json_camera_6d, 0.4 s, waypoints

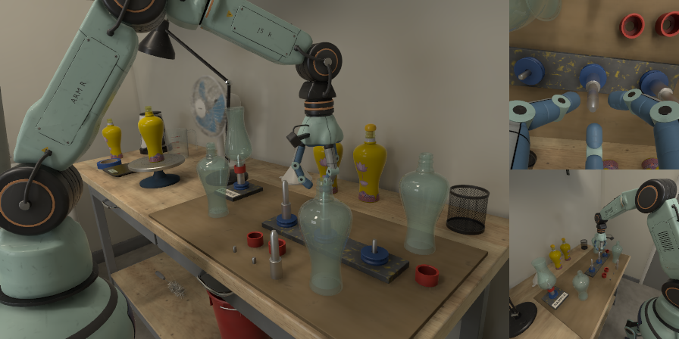R 145 28 745, 8 95 30, -28 -26 92, 34, tips 0 -25 146, 22 12 146, -22 13 146. Base. Camera 419, -7 -95 -29
{"arm": {"position": [0.145, 0.028, 0.745], "rotation": [-0.956, 0.159, -0.248, -0.283, -0.263, 0.922], "gripper": 0.034, "thumb": [0.000, -0.025, 0.146], "index": [0.022, 0.012, 0.146], "middle": [-0.022, 0.013, 0.146]}, "base": [0.000, 0.000, 0.000]}

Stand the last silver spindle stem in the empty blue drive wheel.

{"arm": {"position": [0.078, 0.038, 0.700], "rotation": [-0.956, 0.152, -0.250, -0.283, -0.264, 0.922], "gripper": 0.035, "thumb": [0.000, -0.025, 0.146], "index": [0.022, 0.012, 0.146], "middle": [-0.022, 0.013, 0.146]}, "base": [0.000, 0.000, 0.000]}
